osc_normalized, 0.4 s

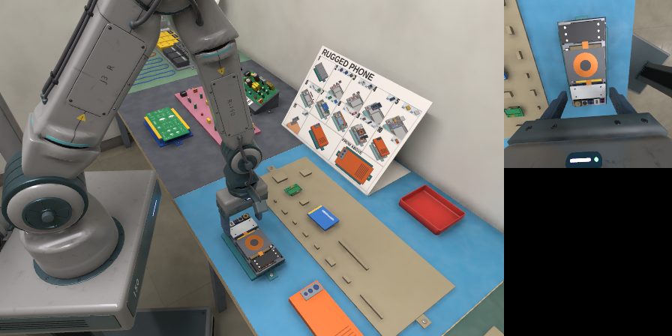R 377 128 863, 0 -1 -100, -87 -50 0, 80. Base. Camera 380 -394 1523, 3 74 -68, 100 -4 0

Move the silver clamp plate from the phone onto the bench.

[0.001, 0.003, -0.031, 0.000, 0.000, 0.000, -0.45, 0.000, 0.000, 0.000]
